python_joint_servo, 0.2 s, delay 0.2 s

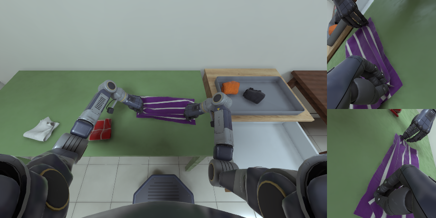R joints 7 20 2 77 -144 91 87, 483 -156 823, 14 -2 -99, 11 99 0, 0, tips 16 46 123, 22 52 126, 6 49 126, -13 47 121, -28 49 109. L joints 33 44 -54 56 71 -79 -95, 536 160 825, 14 -2 -99, 11 99 0, 0, tips 18 -49 122, 21 -62 125, 7 -45 124, -13 -49 122, -28 -51 109. Torso joints 642. Base. Head 0 56. Camera 105 0 1491, 56 0 -83, 0 -100 0
right.servo_j([0.124, 0.347, 0.038, 1.352, -2.505, 1.587, 1.522])
right.gripper.move(0.000)
right.move_thumb(0.016, 0.046, 0.123)
right.move_index(0.022, 0.052, 0.126)
right.move_middle(0.006, 0.049, 0.126)
right.move_ring(-0.013, 0.047, 0.121)
right.move_little(-0.028, 0.049, 0.109)
left.servo_j([0.582, 0.762, -0.945, 0.983, 1.247, -1.373, -1.654])
left.gripper.move(0.000)
left.move_thumb(0.018, -0.049, 0.122)
left.move_index(0.021, -0.062, 0.125)
left.move_middle(0.007, -0.045, 0.124)
left.move_ring(-0.013, -0.049, 0.122)
left.move_little(-0.028, -0.051, 0.109)
torso.move(0.642)
base.move(0.000, 0.000, 0.000)
head.move(-0.001, 0.978)

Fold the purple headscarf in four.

right.servo_j([0.136, 0.350, 0.042, 1.348, -2.504, 1.597, 1.508])
right.gripper.move(0.032)
right.move_thumb(0.015, 0.021, 0.124)
right.move_index(0.021, 0.070, 0.126)
right.move_middle(0.004, 0.068, 0.125)
right.move_ring(-0.013, 0.071, 0.122)
right.move_little(-0.028, 0.070, 0.109)
left.servo_j([0.589, 0.766, -0.941, 0.975, 1.249, -1.381, -1.667])
left.gripper.move(0.033)
left.move_thumb(0.014, -0.021, 0.124)
left.move_index(0.021, -0.071, 0.125)
left.move_middle(0.004, -0.069, 0.125)
left.move_ring(-0.012, -0.067, 0.121)
left.move_little(-0.029, -0.070, 0.110)
